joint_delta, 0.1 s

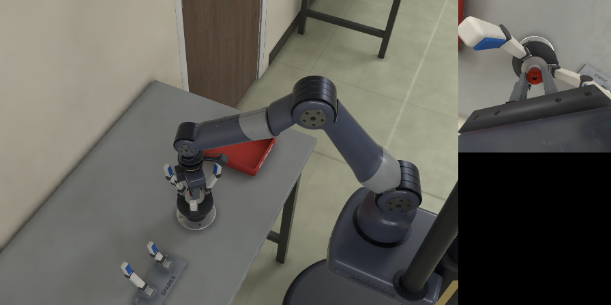R joints -19 47 68 0 65 -27, 571 176 125, 0 0 -100, -72 70 0, 28. Torso joints 542. Camera 91 885 1315, 29 -57 -77, -89 -46 0

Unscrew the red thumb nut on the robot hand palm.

R501497501500501236472
